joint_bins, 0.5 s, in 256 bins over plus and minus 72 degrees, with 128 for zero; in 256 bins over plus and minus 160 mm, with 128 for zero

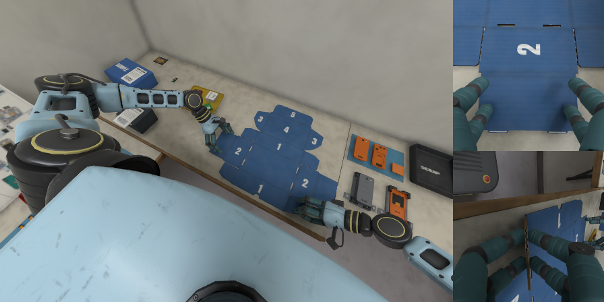R joints 44 81 -90 122 120 -34 -85, 286 -163 34, -3 75 -66, 5 66 75, 0, tips 19 -10 129, 19 6 128, -19 7 128, -19 -8 128. L joints 53 70 -83 105 106 -49 19, 398 206 27, 0 -57 -82, -100 0 0, 90, tips 19 53 131, 19 -53 131, -19 -53 131, -19 53 131. Torso joints 719. Base. Head 29 63. Camera 103 27 600, 40 22 -89, 48 -88 0

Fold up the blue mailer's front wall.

136 115 125 103 160 99 144 0 128 128 128 128 129 129 128 128 127 128 127 128 128 128 128 128 128 128 128 206 128 128 128 128 128 128 128 127 128 128 128 128 129 128 128 128 128 128
